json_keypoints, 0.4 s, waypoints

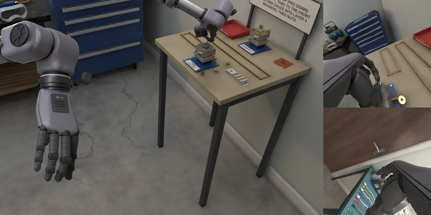R 339 -368 292, -13 -48 -87, 90 -42 10, 96, tips 15 -12 123, 26 105 124, 5 106 125, -16 106 122, -40 102 103. L 271 590 99, 9 16 -98, 93 -36 3, 0, tips 15 -34 108, 21 -54 110, 5 -44 63, -12 -43 56, -28 -40 51. Base. Camera 730 -609 797, -37 65 -66, 85 52 3
{"right": {"points": [354.2, -310.2, 395.6, 286.3, -343.9, 286.0, 391.2, -392.0, 297.1], "thumb": [15.0, -12.1, 123.1], "index": [25.9, 105.4, 124.4], "middle": [5.0, 106.3, 125.3], "ring": [-16.1, 106.2, 121.7], "little": [-39.7, 102.0, 103.2]}, "left": {"points": [260.2, 571.1, 217.2, 280.0, 586.2, 99.4, 261.2, 593.4, 98.9], "thumb": [14.9, -34.2, 108.4], "index": [21.5, -54.1, 109.7], "middle": [5.0, -44.5, 62.7], "ring": [-11.8, -43.0, 56.0], "little": [-27.7, -40.0, 51.0]}, "base": [0.0, 0.0, 0.000]}

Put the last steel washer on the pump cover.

{"right": {"points": [354.1, -310.3, 395.6, 286.2, -343.9, 286.0, 391.1, -392.1, 297.1]}, "left": {"points": [261.4, 571.7, 214.0, 280.5, 586.4, 96.0, 261.5, 593.7, 95.6], "thumb": [16.1, -39.9, 106.1], "index": [21.0, -48.7, 106.6], "ring": [-11.7, -43.1, 56.0], "little": [-27.3, -39.3, 51.7]}, "base": [-0.1, -0.2, 0.000]}
